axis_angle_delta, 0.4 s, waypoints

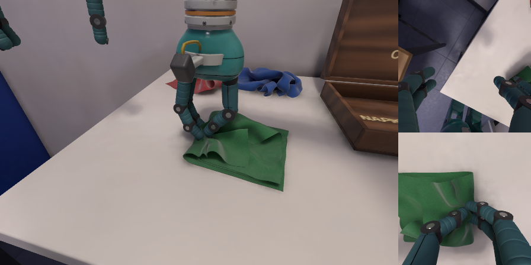R 451 74 24, 0 0 -100, 12 99 0, 0, tips 0 -2 145, 12 9 147, -12 10 146. L 426 282 160, 0 1 -100, 49 -87 -1, 96, tips 0 57 146, 12 -56 146, -12 -56 147. Base. Head 14 34. Camera 194 22 196, 80 20 -57, 25 -97 0

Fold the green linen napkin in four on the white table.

right position: -0.1 -0.4 -0.6; gripper: 10.4; thumb: 0.0 -6.1 0.3; index: 0.0 5.8 0.1; middle: 0.0 5.3 0.3
left position: 0.0 0.0 0.0; gripper: 9.6; thumb: 0.0 -0.1 0.0; index: 0.0 0.0 0.0; middle: 0.0 0.0 0.0
base: 0.1 -0.1 -0.1
head: 0.0 -0.1
